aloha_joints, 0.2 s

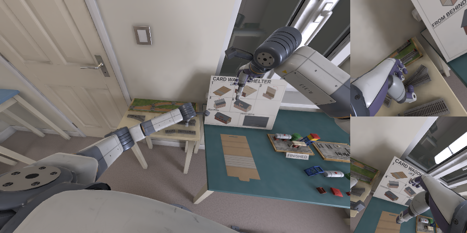R joints 86 31 -67 97 -124 94 -122, 616 -102 307, 0 0 -100, 100 0 0, 96, tips 15 -12 123, 21 106 124, 4 106 125, -13 107 122, -28 104 102. L joints 43 20 -55 90 12 -85 65, 614 105 18, 0 0 -100, -96 -27 0, 22, tips 17 -21 106, 17 -72 107, 6 -43 74, -10 -40 66, -21 -40 60. Torso joints 658. Camera 125 24 607, 64 21 -74, 31 -95 0
[0.750, 0.356, -0.959, 1.569, 0.206, -1.486, 1.142, 0.23, 0.017, -0.021, 0.106, 0.017, -0.072, 0.107, 0.006, -0.043, 0.074, -0.010, -0.040, 0.066, -0.021, -0.040, 0.060, 1.506, 0.532, -1.169, 1.697, -2.165, 1.632, -2.122, 1.00, 0.015, -0.012, 0.123, 0.021, 0.106, 0.124, 0.004, 0.106, 0.125, -0.013, 0.107, 0.122, -0.028, 0.104, 0.102, 0.658]

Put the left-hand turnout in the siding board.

[0.739, 0.352, -0.957, 1.566, 0.197, -1.489, 1.160, 0.24, 0.017, -0.020, 0.106, 0.017, -0.073, 0.107, 0.006, -0.043, 0.074, -0.010, -0.040, 0.066, -0.022, -0.040, 0.059, 1.506, 0.532, -1.169, 1.697, -2.165, 1.632, -2.122, 1.00, 0.015, -0.012, 0.123, 0.021, 0.106, 0.124, 0.004, 0.106, 0.125, -0.013, 0.107, 0.122, -0.028, 0.104, 0.102, 0.658]
